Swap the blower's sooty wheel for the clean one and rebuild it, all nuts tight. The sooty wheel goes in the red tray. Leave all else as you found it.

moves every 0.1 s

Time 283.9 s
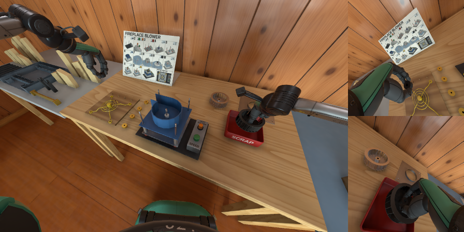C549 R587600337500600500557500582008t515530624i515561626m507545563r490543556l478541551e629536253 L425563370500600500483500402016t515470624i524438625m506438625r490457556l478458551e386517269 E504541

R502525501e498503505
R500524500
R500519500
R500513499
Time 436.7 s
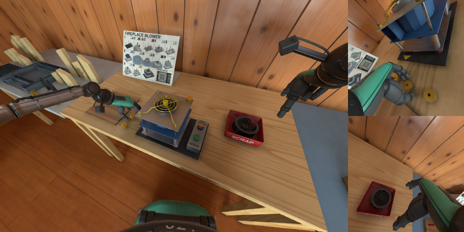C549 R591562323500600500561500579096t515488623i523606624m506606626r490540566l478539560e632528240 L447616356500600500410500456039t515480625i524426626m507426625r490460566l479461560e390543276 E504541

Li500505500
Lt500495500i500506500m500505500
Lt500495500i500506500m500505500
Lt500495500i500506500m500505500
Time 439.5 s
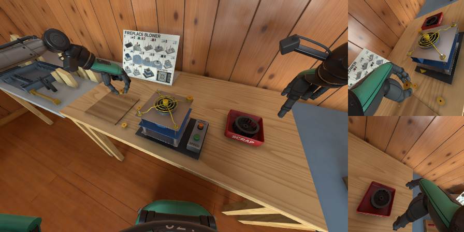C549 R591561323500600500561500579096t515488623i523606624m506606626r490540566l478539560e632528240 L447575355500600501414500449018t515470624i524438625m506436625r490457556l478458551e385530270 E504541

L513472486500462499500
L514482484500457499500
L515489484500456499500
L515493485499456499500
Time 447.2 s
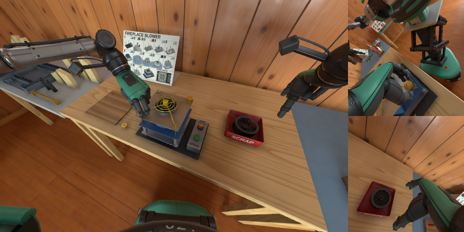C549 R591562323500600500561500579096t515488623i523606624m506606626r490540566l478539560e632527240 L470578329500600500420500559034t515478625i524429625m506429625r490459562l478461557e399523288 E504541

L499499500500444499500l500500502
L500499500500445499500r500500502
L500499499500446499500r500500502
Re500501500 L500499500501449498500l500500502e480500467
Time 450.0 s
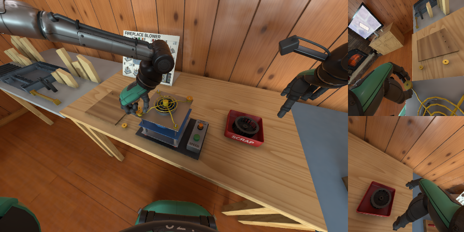C549 R591562323500600500561500579096t515488623i523606624m506606626r490540566l478539560e632528240 L470578329500600500600500503022t515472624i524435625m506435626r490460566l479461559e425501297 E504541

L500500500500502500500t500497500i500505500m500499500
L501500500500504500500t500499500i500501500m500501500
L501500500500510500500t501493498i500503499m500504498r500500499l500500499
L500499500501521500500t501489497i499505498m500508497r500500497l500500497
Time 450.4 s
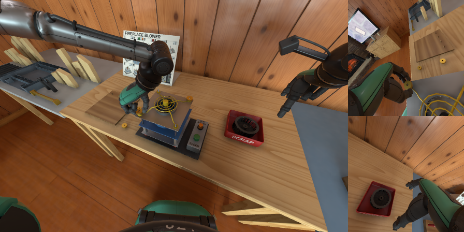C549 R591562323500600500561500579096t515488623i523606624m506606626r490540566l478539560e632528240 L470578329500600499600500495021t515471624i524436626m506435626r490460566l479461559e424501296 E504541

L500499500501537500500i499506498e483494489
L500499500500549500500t500489497i499506498r500500497l501500497
L499499500501554501500t500488497i499507498m499508498r500500497l501499498e466496478
L499499500501555501500t500486496m499508497l501499498
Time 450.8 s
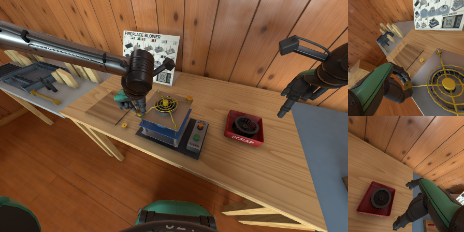C549 R591562323500600500561500579096t515488623i523606624m506606626r490540566l478539560e632528240 L470578329500600500569500427019t516471624i524438625m506437625r490460561l479460555e413499290 E504541

L500499500501555501500t501484495i499507498m499508497r500500497l500500498
L499499500500555500500l500500498e448528465
L499499500500555500500m500508497r500499497l500500498e448540462
L498499500501554500500t500484495l500499498
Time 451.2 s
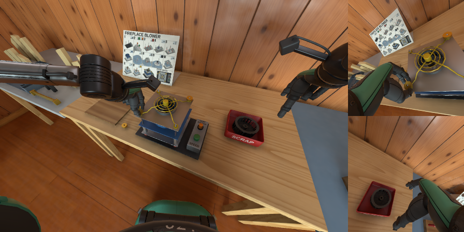C549 R591562323500600500561500579096t515488623i523606624m506606626r490540566l478539560e632528240 L471578329500600499503499400018t516471624i524438625m506437625r491460559l479460553e393509276 E504541

L498499500501550500500
L498499501501547500500t499484495r499499499l500499499
L498499501500545500500
L498499502500543499500
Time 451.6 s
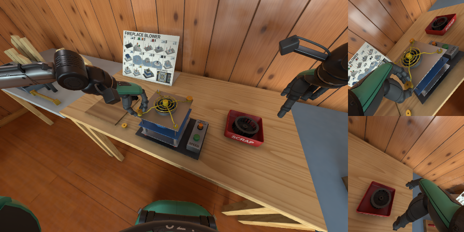C549 R591562323500600500561500579096t515488623i523606624m506606626r490540566l478539560e632528240 L470578329499600500436499423018t516470624i524438625m506437625r490459557l479459552e384519265 E504541

L498499502500542499500i498508497r500499499l500499499e499511503
L498500502500543500500
L498500502499545500500
L499500502499549500500t497485496r500499499
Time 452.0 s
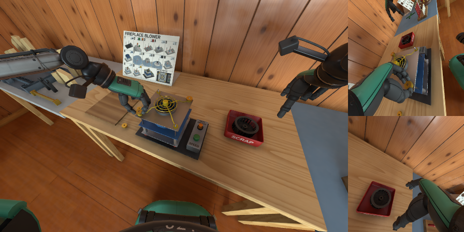C549 R591562323500600500561500579096t515488623i523606624m506606626r490540566l478539560e632528240 L470578329499600501402499478018t517470624i524437625m506437626r490458556l478458551e385522270 E504541

L499500502499553500500
L499500502499555500500e528498538
L500500502499555500500
L500500501499555501500e537498538
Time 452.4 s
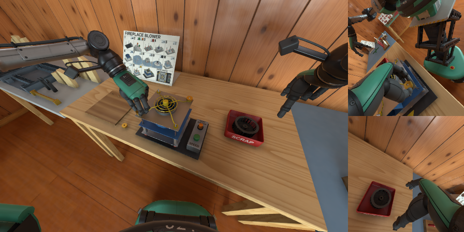C549 R591562323500600500561500579096t515488623i523606624m506606626r490540566l478539560e632528240 L470578329500600501417500555018t516469624i524437625m506436626r490457556l478458551e396521284 E504541

L500500501499555501500
L501500501499555502500e540496530
L501500501499554502500
L501500500499537502500
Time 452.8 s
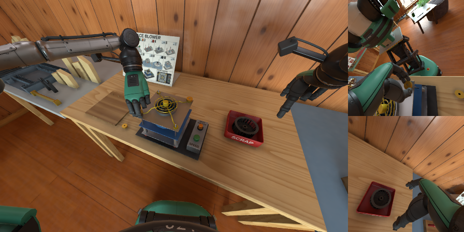C548 R591562323500600500562500579096t515488623i523606624m506606626r490540566l478539560e632528240 L470578330501600501490499600018t515470624i523437625m506436626r490457556l478458551e411521297 E504541

L501500500499515501500
hold
hold
Lt499488496i499507498
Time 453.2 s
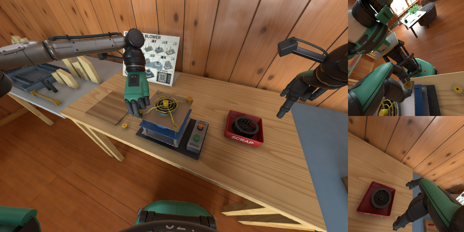C548 R591562323500600500561500579096t515488623i523606624m506606626r490540566l478539560e632528240 L470578330501600500497500600018t515470624i523437625m506436626r490457556l478458551e414521298 E504541

Lt500495499i500503500m500504499
L501500500500499500500t500501500i500499500m500499500
L500500500500497500500i500499500
L500500500500491500500t500501500i500498500m500498500
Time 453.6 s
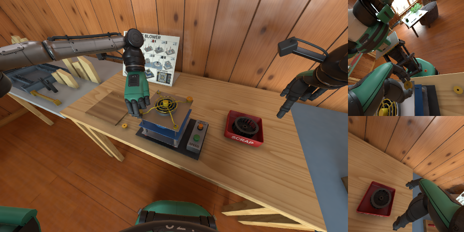C548 R591562323500600500561500579096t515488623i523606624m506606626r490540566l478539560e632528240 L470578329501600500495500600021t515471624i524436625m506435626r490457556l478458551e413521298 E504541

L500500500499482500500t500502500i500498500m500498500e491500495
L500500500499466500500t500505500i500495500m500495500r500500501
L500500500500452500500t500505500i500494500r500501502l500500503e469501479
L499499500500446499500i500495500r500502506l500501504
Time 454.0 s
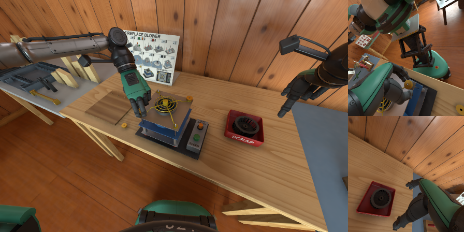C549 R591561323500600500561500579096t515488623i523606624m506606626r490540566l478539560e632527240 L470578329499600500441499581031t515476624i524430625m506429626r490458557l478458552e405521293 E504541

L499499499500445498500i500498500r500501504l501503506e462500466
L499498500500444498500m500500499r500501506l500502503
L499499500500444499500r500501505l500500502
L500500499500446499500l500500502e472502463
